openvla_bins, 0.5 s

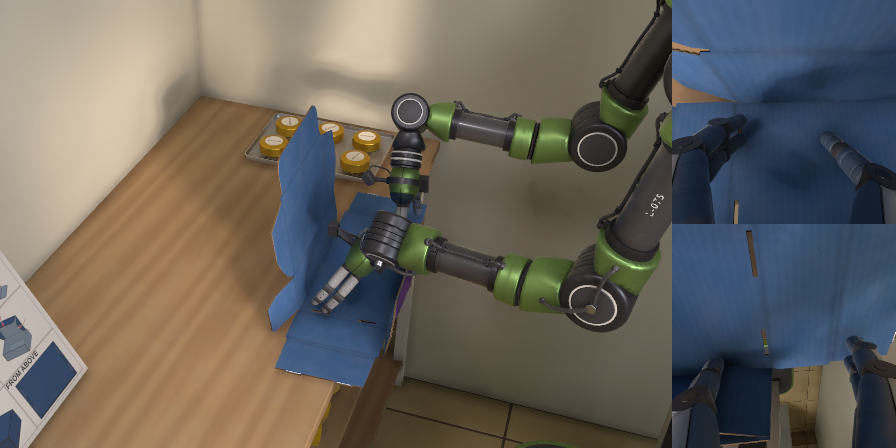R 137 12 1813, 5 79 61, 24 -60 76, 126, tips 0 -76 145, 12 74 147, -12 74 147. L -6 116 1672, -53 57 63, 38 -51 78, 81, tips 0 49 145, 12 -48 147, -12 -49 146. Base. Camera 1094, 4 -81 -59

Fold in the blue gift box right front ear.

119 107 148 132 125 138 255 128 129 128 128 128 128 128 128 128 128 128 128 128 128 128 168 128 128 128 128 128 128 128 128 129 128 128 128
